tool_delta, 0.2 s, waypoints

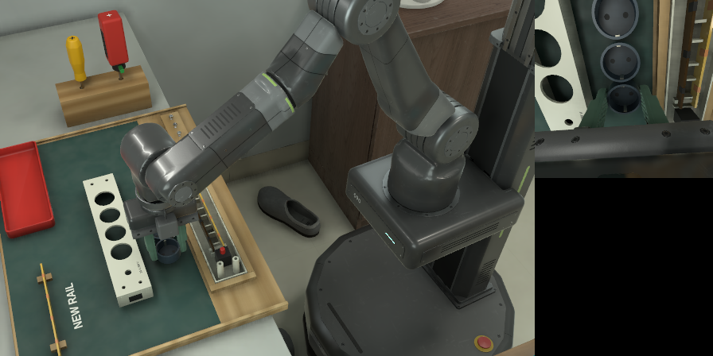R -171 872 696, 0 100 0, 92 0 38, 41. Camera 910, 0 71 71, 100 0 0

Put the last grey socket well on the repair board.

R499500501500500500513
